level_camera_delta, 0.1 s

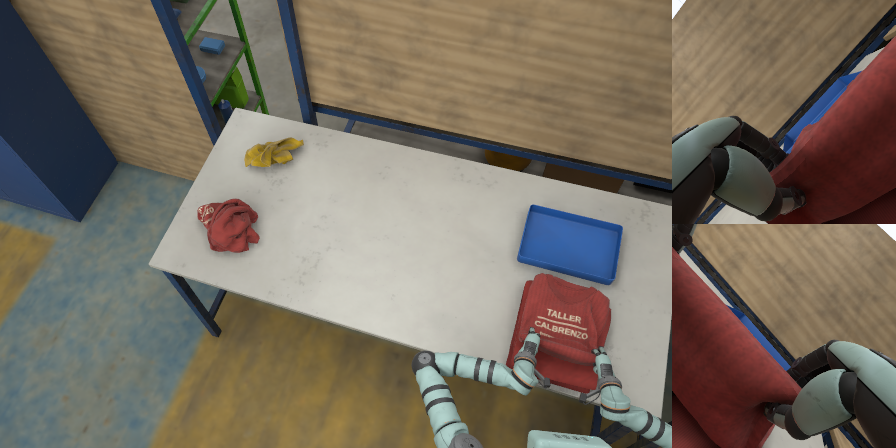R 637 1934 606, 6 85 52, 9 -52 85, 4, tips 14 34 102, 18 51 104, 3 50 104. L 455 1932 674, 18 85 50, -30 53 -80, 7, tips 10 -26 104, 19 -44 105, 3 -47 105. Base. Camera 2877, -8 86 51, 100 9 0

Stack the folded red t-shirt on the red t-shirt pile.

R495519487496500500496t500509496i499493497m500497499 L495519487496500502493t505482494i499509496m501506497
